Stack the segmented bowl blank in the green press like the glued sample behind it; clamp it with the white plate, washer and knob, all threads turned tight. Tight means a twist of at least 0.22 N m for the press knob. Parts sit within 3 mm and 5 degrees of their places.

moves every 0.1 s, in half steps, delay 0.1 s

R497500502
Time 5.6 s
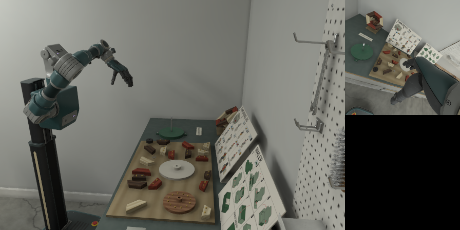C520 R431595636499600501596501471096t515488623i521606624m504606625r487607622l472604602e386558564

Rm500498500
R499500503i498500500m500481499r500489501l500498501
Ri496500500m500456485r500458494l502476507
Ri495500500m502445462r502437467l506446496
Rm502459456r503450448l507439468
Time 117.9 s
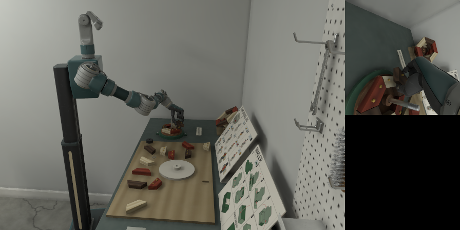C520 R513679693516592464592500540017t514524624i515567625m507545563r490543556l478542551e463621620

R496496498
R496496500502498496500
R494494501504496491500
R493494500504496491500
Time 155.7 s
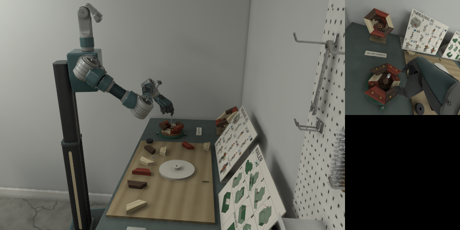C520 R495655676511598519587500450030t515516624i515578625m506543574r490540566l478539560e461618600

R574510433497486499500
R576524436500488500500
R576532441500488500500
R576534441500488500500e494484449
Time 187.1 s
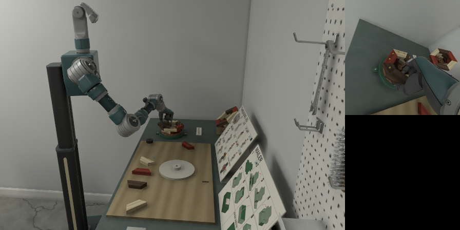C520 R489672671500600501559500581017t515525624i515569625m507545563r490543556l478542551e446633575

R498506501
R497508502
R498510501
R497508502
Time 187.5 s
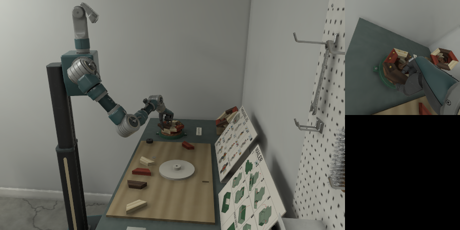C520 R489674672500600501559500581017t515525624i515569625m507545563r490543556l478542551e446634575

R497504502
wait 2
R498504501t501508498i501493498
Rt500501500i500499500
Rt500499500i500501500
Rt500499500i500502500
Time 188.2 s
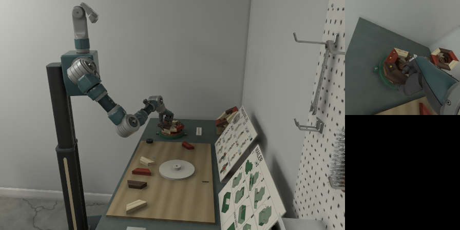C520 R489674672500600501559499581018t515524624i515569625m507545563r490543556l478542551e445634575

Rt500498500i500502500
Rt500497500i500502500
Rt500493500i500506500m500499504r500499504l500498503
Rt500494500m500498507
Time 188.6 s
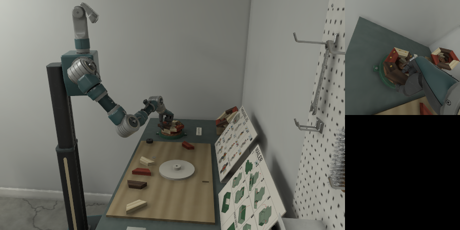C520 R489675672500600501559500581022t515522624i515572625m507545563r490543556l478542551e445634575

Rm500498507r500498507l501498506
Rt500499500m500500506r500499504l500500504
R497492499m499501504l500500502
R498478497r500500502l500500502
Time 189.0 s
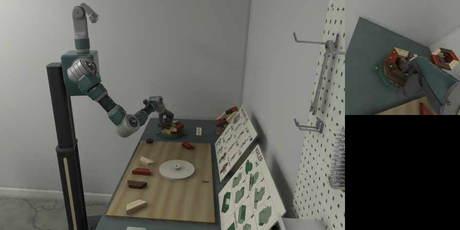C520 R489675671500600501559500581029t515516624i515577625m507543571r490541562l478540556e445634575

R504464488502504503500m500500502r500500502
R512452478504508507500r500500502
R527460464509512511500r500500502l501500501
R544482449512516516500l501500501
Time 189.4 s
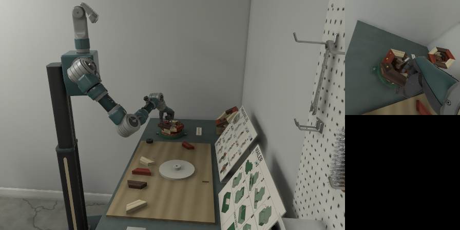C520 R491668669497600502562500579029t515516624i515577625m506543574r490541564l478540558e447632573

R557506436513518518500
R564520432514516515500
R566526431513516513500
R564528429513518513500
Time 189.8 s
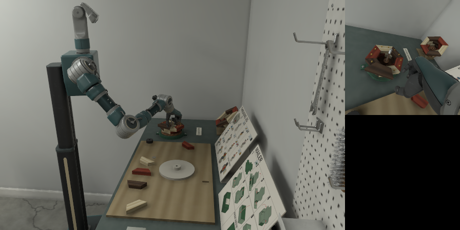C520 R502667656487598513571500571029t515516624i515577625m506543574r490541566l479540559e446631564

R564530429515518512500
R563532430514516510500
R555536437510512508500
R544538449508508505500
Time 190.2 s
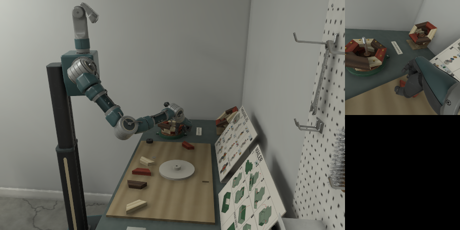C520 R516674641480594526579500561029t515516624i515577625m506543574r490541566l479540559e446630559

R531538467504506502500
R517534482
R506522494500502500500
hold
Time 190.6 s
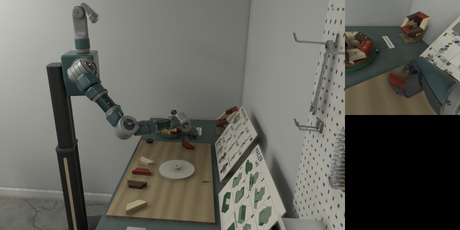C520 R524682632478593530582500558029t515516624i515577625m506543574r490541566l479540559e446629559

hold
hold
hold
R497512499t500503500i500498500
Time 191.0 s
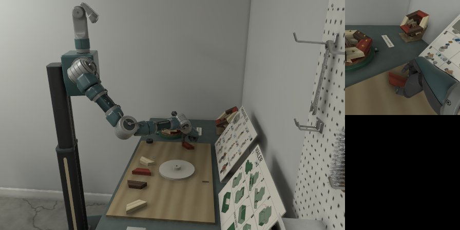C520 R524683632479593531582500557029t515516624i515577625m506543574r490541566l479540559e446630560

R497524499t500505500i500496500
R496526500t500505500
R497520502t500505500i500496500
R497512502t500504500i500496500
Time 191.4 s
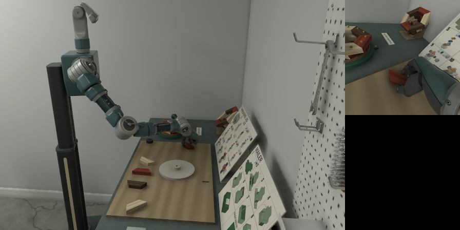C520 R524688632478593531582500557023t515521624i515574625m506543574r490541566l479540559e446630561

R497506502t500504500i500496500
Rt500504500i500496500
Rt499500500i500501500
Rt500505499i501495499m500500499
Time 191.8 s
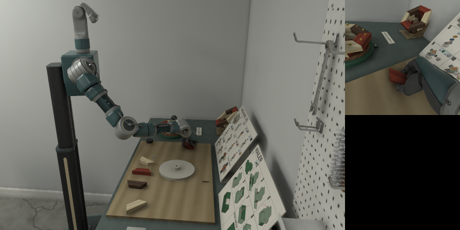C520 R524689632479593531582500557018t515524625i515571625m507543574r490541566l479540559e445631562

Rt501511497i502489498m500500497r500500497l500500498
Rt502515496i502485497
Rm500500497r500500497l501500497
Rt501515496i501485496m500500497r500500497
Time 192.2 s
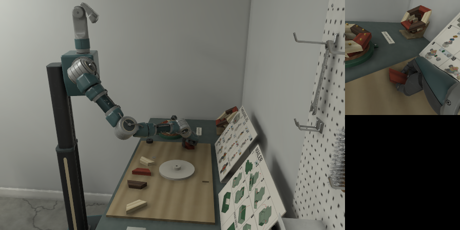C520 R524689632479593531582500557016t515526624i516570625m507543571r490540563l479540557e445631562

R498496501m500500497l501501498
Rm500500497r500500497l500500498
Rm500500497l500500498
Rm500500497r500501497l500500498
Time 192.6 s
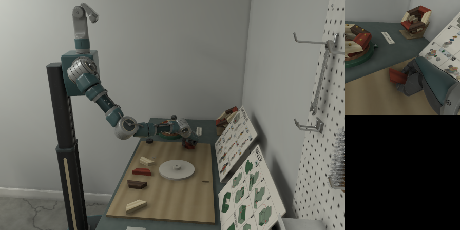C520 R524689632479593531582500557016t515526624i515569625m507543568r490540560l479540554e445631561

hold
R497490502m500500497r500501498l500501498
R498474504
R497456514500504500500m500501498r500501498
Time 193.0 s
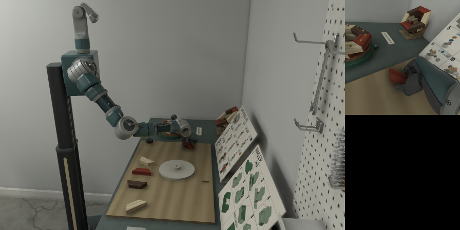C520 R524688632478593531582500557016t515526624i515569625m507544564r490541558l479541552e445631561

R495440526500510500500
R493440546500518500500
R492450566500528500500
R487464578500536500500
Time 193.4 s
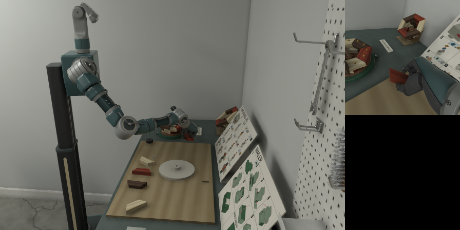C520 R524676639482593533588500548016t515526624i515569625m507544563r490542556l478541551e446630560

R487472581500538500500
R488476580500538500500
R490476579500540500500e496514573
R490476582500538500500
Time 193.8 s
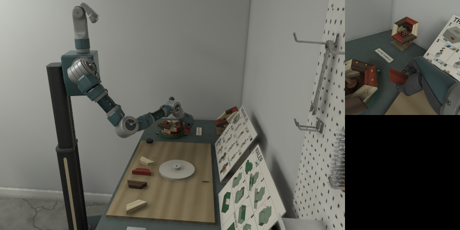C520 R522670656492593536598501522016t515526624i515569625m507544563r490542556l478541551e445634572

R488474590499536498500
R485478589499532498500
R485482582499526498500e509484575
R485492563500518500500e521474546
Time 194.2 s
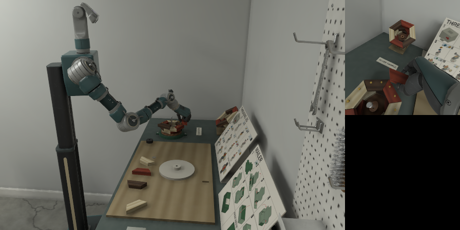C520 R520666675501593537600500496016t515526624i515569625m507544563r490542556l478541551e443635591

R484504543500510500500e521478522
R486508523e512486509
Re507494503
R497500502500500500500
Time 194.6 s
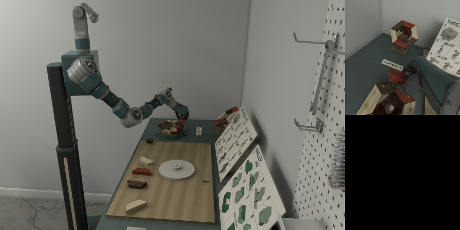C520 R518666683504593536599500489016t515526624i515569625m507544563r490542556l478541551e447631598

hold
hold
hold
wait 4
R494504499504498500500
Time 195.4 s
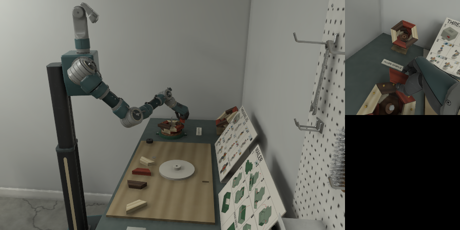C520 R518666683504593537599500489016t515526624i515569625m507544563r490542556l478541551e447631598

R491510496510496501500
R491514496
R494516499504498500500
R496516500
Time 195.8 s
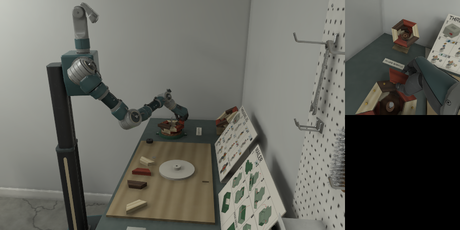C520 R517669683503591541600501491016t515526624i515569625m507544563r490542556l478541551e445633596

R497514502
R497508502
R498506501
R498504501
